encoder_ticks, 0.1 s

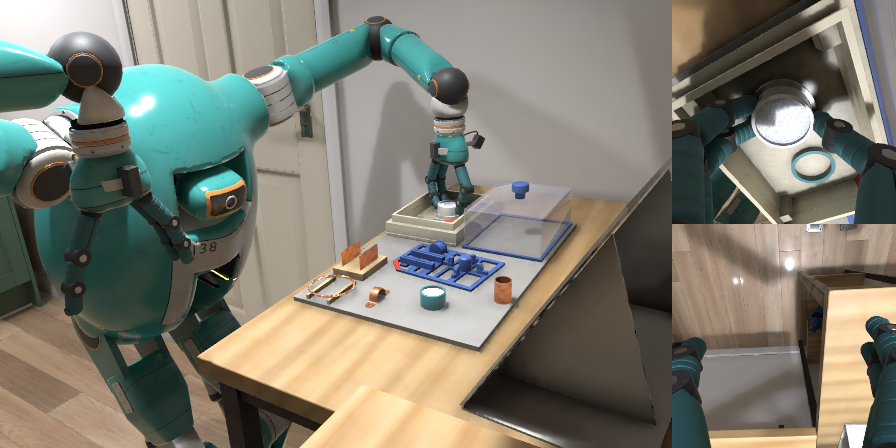R joints -4 114 49 133 -61 89 147, 311 -295 161, 0 0 -100, 0 100 0, 126, tips 0 -75 146, 12 74 147, -12 74 147. L joints 113 104 -99 120 -81 73 8, 403 384 41, 0 0 -100, 87 -49 0, 42, tips 0 30 145, 12 -29 146, -12 -29 146. Torso joints 417. Base. Camera 878 -652 437, -56 75 -35, 82 57 -8
2000,3345,2601,3560,1358,3060,3715,126,0,-75,146,12,74,147,-12,74,147,3330,3231,920,3418,1124,2878,2139,42,0,30,145,12,-29,146,-12,-29,146,417,0,0,2048

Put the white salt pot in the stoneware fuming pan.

2000,3345,2601,3560,1358,3059,3715,126,0,-75,146,12,74,147,-12,74,147,3330,3232,920,3418,1124,2877,2139,47,0,33,145,12,-32,146,-12,-32,147,417,0,0,2048
